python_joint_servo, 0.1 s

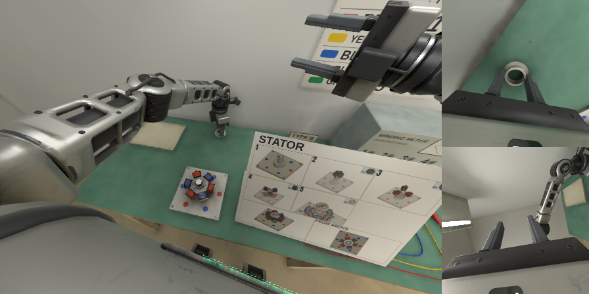R joints 107 59 -104 123 34 8 -25, 437 -25 1218, 34 94 0, 0 0 -100, 50. L joints 77 11 -110 33 -78 67 -34, 593 183 801, 0 0 -100, -82 -57 0, 41. Torso joints 435. Base. Head 18 51. Camera 112 23 1302, 60 19 -78, 31 -95 0
right.servo_j([1.875, 1.022, -1.810, 2.139, 0.587, 0.141, -0.444])
right.gripper.move(0.050)
left.servo_j([1.350, 0.195, -1.928, 0.575, -1.354, 1.172, -0.588])
left.gripper.move(0.041)
torso.move(0.435)
base.move(0.000, 0.000, 0.000)
head.move(0.313, 0.891)

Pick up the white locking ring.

left.servo_j([1.408, 0.239, -1.929, 0.671, -1.358, 1.201, -0.542])
left.gripper.move(0.031)
